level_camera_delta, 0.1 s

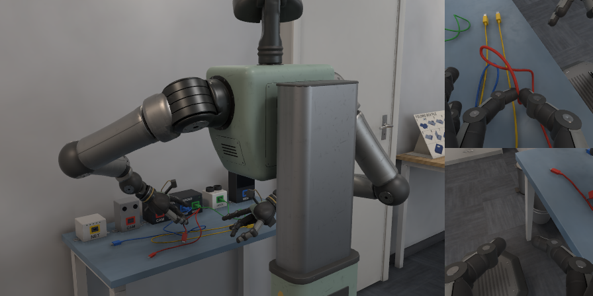R 42 567 1379, -76 57 -30, -37 0 93, 30, tips 0 -25 145, 23 103 129, 0 23 147, -23 102 129. L -143 557 1505, 71 65 26, 20 17 -97, 0, tips 0 8 146, 23 -78 145, 0 -7 148, -23 -80 145. Base. Camera 1423, 0 20 98, 100 1 0

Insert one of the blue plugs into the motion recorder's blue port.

R500500500500500500501t500500500i500500501m500500500r500500500 L481503494499506507500t500489495i500500500m500517492r500500500 B500500500
